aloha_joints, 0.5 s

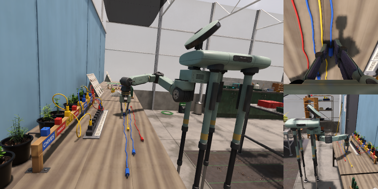R joints 78 105 -90 120 -78 83 -49, 624 -128 839, 0 -2 -100, 100 1 0, 19. Torso joints 614. Base. Camera 654 966 1174, -14 -98 -16, -99 13 8
[1.363, 1.832, -1.574, 2.101, -1.364, 1.453, -0.860, 0.16, 0.614, 0.000, 0.000, 0.000]

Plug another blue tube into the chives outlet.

[1.366, 1.833, -1.573, 2.108, -1.370, 1.448, -0.855, 0.00, 0.614, 0.000, 0.000, 0.000]
